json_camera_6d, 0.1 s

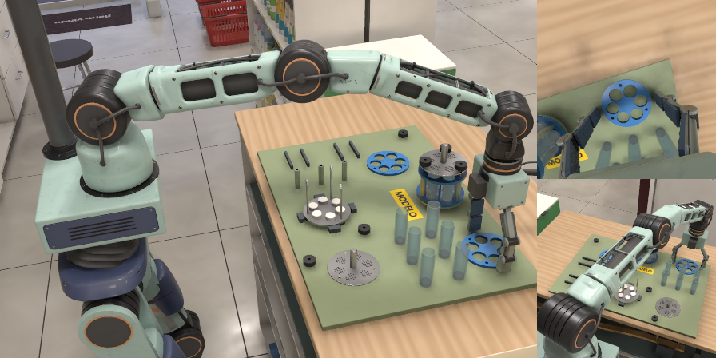R 422 126 1194, 7 82 56, 16 55 -82, 113. Base. Camera 832, -7 -82 -56
{"arm": {"position": [0.422, 0.126, 1.194], "rotation": [0.984, -0.151, 0.095, 0.163, 0.546, -0.822], "gripper": 0.113}, "base": [0.000, 0.000, 0.000]}

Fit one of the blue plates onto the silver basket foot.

{"arm": {"position": [0.422, 0.126, 1.194], "rotation": [0.984, -0.151, 0.094, 0.163, 0.546, -0.822], "gripper": 0.106}, "base": [0.000, 0.000, 0.000]}
